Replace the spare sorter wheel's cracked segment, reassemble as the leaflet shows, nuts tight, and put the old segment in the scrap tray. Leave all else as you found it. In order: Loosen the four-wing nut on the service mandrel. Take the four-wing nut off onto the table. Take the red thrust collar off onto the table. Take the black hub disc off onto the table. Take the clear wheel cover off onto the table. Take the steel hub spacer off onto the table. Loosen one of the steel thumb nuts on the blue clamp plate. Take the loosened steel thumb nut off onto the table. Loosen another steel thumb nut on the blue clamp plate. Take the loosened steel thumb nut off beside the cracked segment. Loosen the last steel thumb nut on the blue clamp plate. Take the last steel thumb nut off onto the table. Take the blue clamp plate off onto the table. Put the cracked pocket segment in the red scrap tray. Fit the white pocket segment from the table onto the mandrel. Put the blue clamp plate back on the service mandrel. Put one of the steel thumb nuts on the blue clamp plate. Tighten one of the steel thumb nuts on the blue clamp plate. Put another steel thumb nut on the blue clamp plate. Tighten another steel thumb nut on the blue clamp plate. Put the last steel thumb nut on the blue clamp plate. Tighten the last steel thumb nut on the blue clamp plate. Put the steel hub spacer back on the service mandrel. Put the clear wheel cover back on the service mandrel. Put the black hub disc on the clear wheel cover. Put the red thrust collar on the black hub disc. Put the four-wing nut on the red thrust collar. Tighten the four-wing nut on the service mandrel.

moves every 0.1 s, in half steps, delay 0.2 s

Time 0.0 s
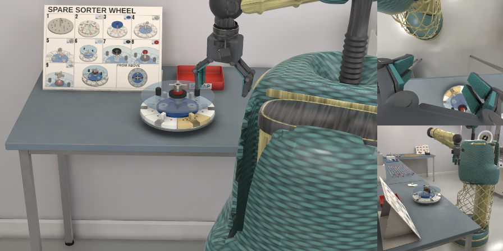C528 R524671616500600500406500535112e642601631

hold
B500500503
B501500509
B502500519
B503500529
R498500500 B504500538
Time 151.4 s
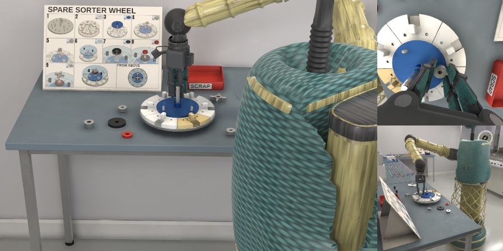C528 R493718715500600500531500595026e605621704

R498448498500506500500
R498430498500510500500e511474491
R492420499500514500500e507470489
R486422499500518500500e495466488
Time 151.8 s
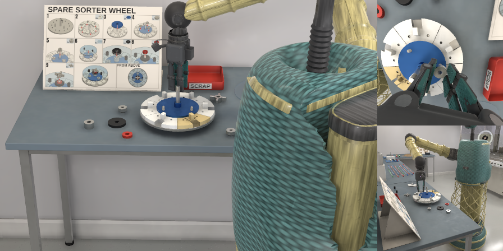C528 R493710715500600500534500594026e606618703

R456438496500520500500e463468487
R420464491500520500500e425480490
R397484489500520498500e399492489
R391494489500520498500e393498487
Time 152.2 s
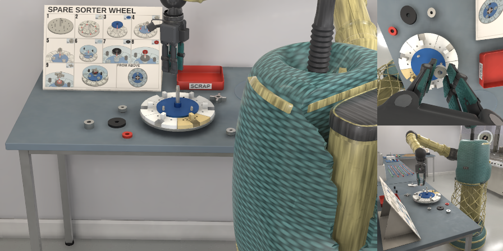C528 R486696715499600500547501589026e604611701

R391500487502520500500e393502483
R389498487502520502500e393506479
R389500489502518502500e394510475
R387502489502518502500e394516471
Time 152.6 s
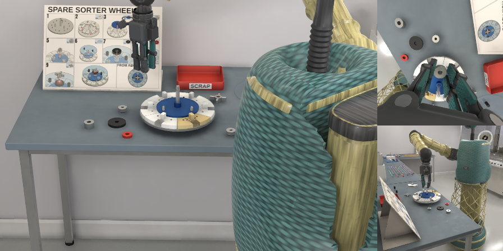C528 R463694712501600499559500580026e581611698

R391514489502520502500e394524469
R397532487502524502500e396530467
R418558491502526502500e416542477
R444584493502524502500e439548487
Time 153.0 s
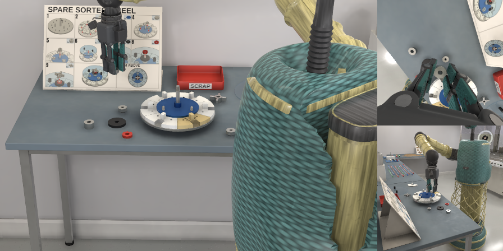C528 R439696710501600499571500571026e557614692

R472604498502522502500e462554499
R492610501502522502500e478550504
R500600502502518502500e487546507
R504582500502512500500e491540507
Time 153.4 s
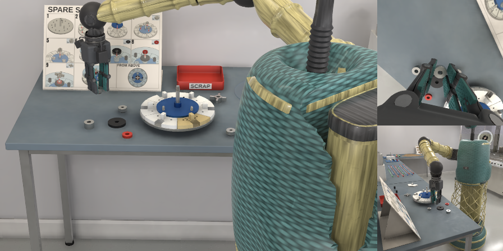C528 R428715709500600499582500557026e543624688

R502556498500508500500e494528503
R504536500
R504518502
R502506500
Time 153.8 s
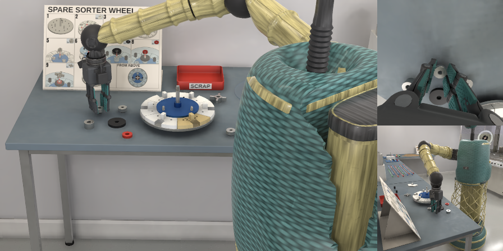C528 R429731709500600500587500550026e540633689

R500504500
hold
R500504500500500500519
hold
hold
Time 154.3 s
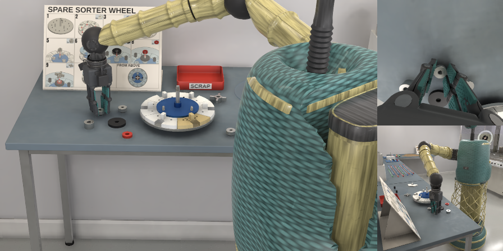C528 R429732709500600500587500550026e540634689

hold
hold
hold
hold
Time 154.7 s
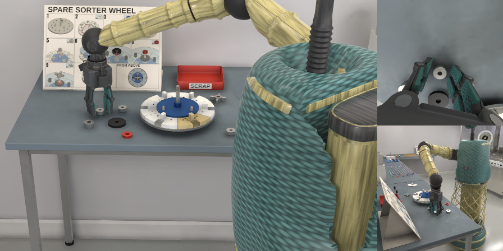C528 R429732709500600500587500550045e540634689

R500484500
R500464500500502500500
R500434498500510500500
R500414498500516500500e513452493
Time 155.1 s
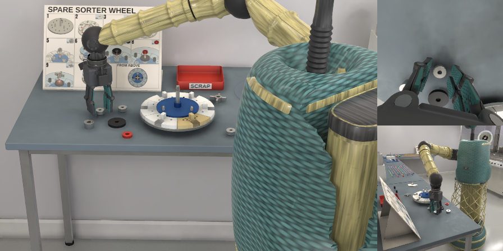C528 R429730709500600500587500549045e540634689

R504398500500520500500e517446493
R512400499500522500494e523444494
R536408497500524500500e544438502
R563426493500526500500
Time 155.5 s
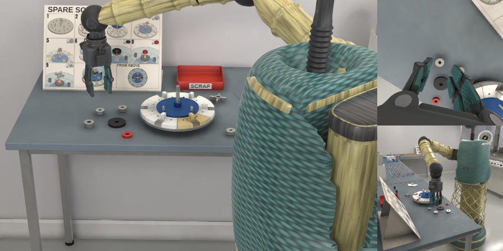C528 R430711709500600500592500538045e543624688

R587454491500524498500
R597478488498522498500
R601494488498522500500e595462520
R607500489498520500500e599468518
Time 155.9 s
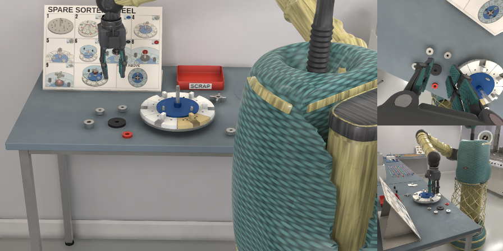C528 R444698707500600501598500521039e556610689

R611500489498520498500e597470514
R607500489500520498500e596472508
R605500489500520498500e594474506
R603502489498520498500
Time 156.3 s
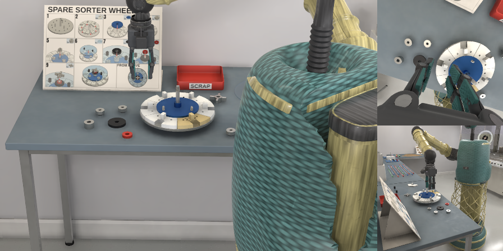C528 R467698705499600500600501506039e577602693

R597510490498520498500
R581524491498520498500
R549550494498518498500
R518574498500516498500e497524512
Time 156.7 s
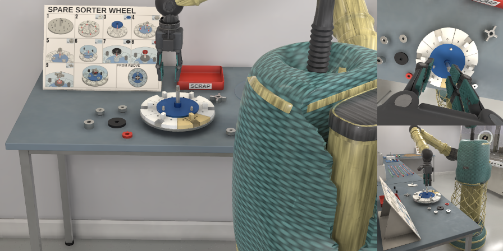C528 R488699703499600500600501491039e597596693

R504574500500512498500
R500552500
R500526498500502500500
R500514496
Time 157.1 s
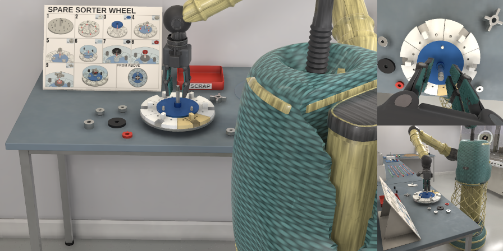C528 R492713703500600500598500480039e599600695

hold
hold
hold
hold
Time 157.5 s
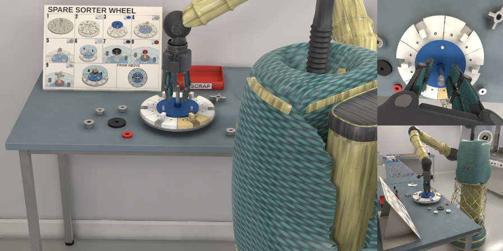C528 R493716702500600500598500480039e597601696

hold
R498500500
R500500500
hold
R502502500
R502512500
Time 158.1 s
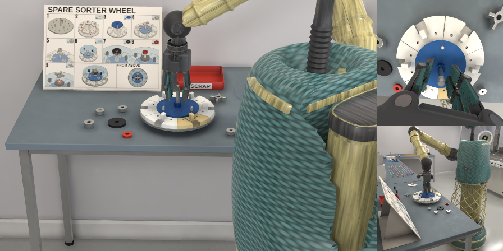C528 R493716702500600500598500480039e597601696

R502524498
R500530498
R500528498
R500518500
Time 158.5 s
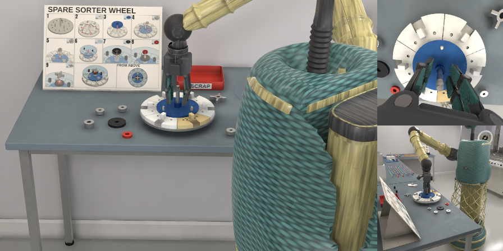C528 R493719702500600500598500480039e597602696

R500506500
hold
R500498500500500500461
hold
